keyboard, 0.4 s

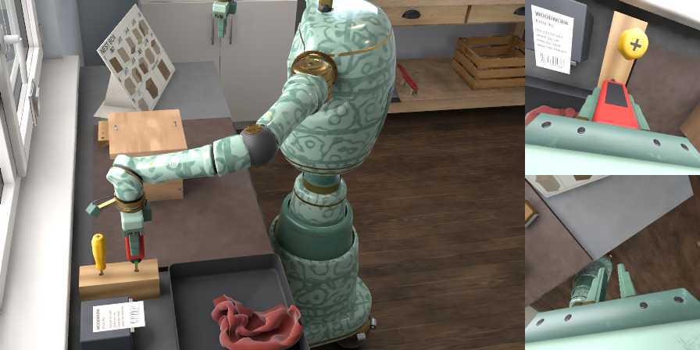R -88 930 2082, -2 100 -1, 17 1 99, 20. L -246 1052 1122, 0 100 1, -24 -1 97, 42. Base. Camera 1215, 3 59 80, 100 -6 0

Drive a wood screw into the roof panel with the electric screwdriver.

L> d2 r76 w24 x40
